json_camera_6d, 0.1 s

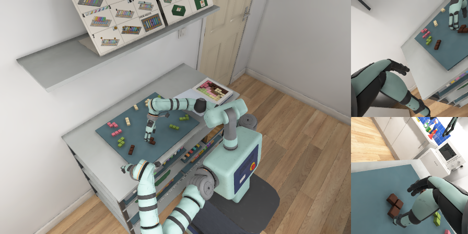R -148 116 1340, -3 67 74, -41 67 -62, 60, tips 13 3 104, 18 76 106, 3 76 105. L -193 272 1013, -3 67 74, 80 46 -39, 81, tips 13 10 103, 18 -89 104, 3 -90 105. Base. Camera 1134, 3 -67 -74
{"right": {"position": [-0.148, 0.116, 1.340], "rotation": [0.911, 0.324, -0.256, -0.411, 0.668, -0.620], "gripper": 0.060, "thumb": [0.013, 0.003, 0.104], "index": [0.018, 0.076, 0.106], "middle": [0.003, 0.076, 0.105]}, "left": {"position": [-0.193, 0.272, 1.013], "rotation": [0.603, -0.578, 0.550, 0.797, 0.462, -0.388], "gripper": 0.081, "thumb": [0.013, 0.010, 0.103], "index": [0.018, -0.089, 0.104], "middle": [0.003, -0.090, 0.105]}, "base": [0.000, 0.000, 0.000]}

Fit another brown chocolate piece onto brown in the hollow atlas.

{"right": {"position": [-0.147, 0.120, 1.344], "rotation": [0.913, 0.320, -0.254, -0.408, 0.669, -0.621], "gripper": 0.058, "thumb": [0.013, 0.005, 0.104], "index": [0.018, 0.074, 0.106], "middle": [0.003, 0.074, 0.105]}, "left": {"position": [-0.193, 0.272, 1.013], "rotation": [0.603, -0.578, 0.550, 0.797, 0.462, -0.388], "gripper": 0.081, "thumb": [0.013, 0.010, 0.103], "index": [0.018, -0.089, 0.104], "middle": [0.003, -0.090, 0.105]}, "base": [0.000, 0.000, 0.000]}
